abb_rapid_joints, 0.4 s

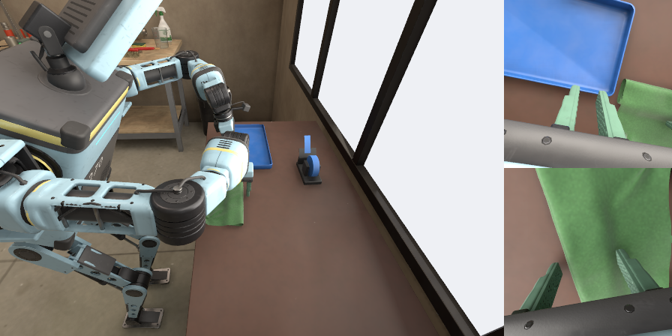R joints 115 12 -98 86 -91 82 -14, 507 -8 20, -1 0 -100, -100 3 1, 74. L joints 120 45 -93 116 77 -83 72, 505 184 93, 26 0 -97, 0 -100 -1, 24. Torso joints 401. Base. Camera 499 -587 634, 8 75 -65, 100 -8 3
T_ROB_R: MoveAbsJ [114.8,11.8,-97.7,85.5,-91.3,82.1,-14.2], vmax, fine, tool0;
T_ROB_R: g_MoveTo 73.6;
T_ROB_L: MoveAbsJ [120.2,44.5,-93.3,115.6,77.1,-83.5,71.8], vmax, fine, tool0;
T_ROB_L: g_MoveTo 23.5;
Set_torso [400.5];
Set_base [0.0,0.0,0.0];

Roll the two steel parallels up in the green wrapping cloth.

T_ROB_R: MoveAbsJ [114.5,11.4,-97.8,84.5,-91.5,81.9,-14.9], vmax, fine, tool0;
T_ROB_R: g_MoveTo 33.6;
Set_base [0.0,-0.1,0.0];
